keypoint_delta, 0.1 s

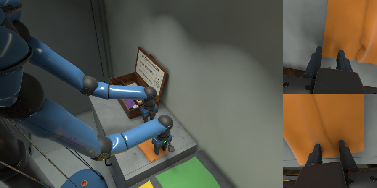R 103 865 537, -4 100 -3, 84 5 54, 38. L 46 832 720, 1 100 0, -87 0 -50, 34. Base. Camera 880, 0 65 76, 100 0 0

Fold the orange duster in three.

R497501498495500497504501503 L500500500 B500500500
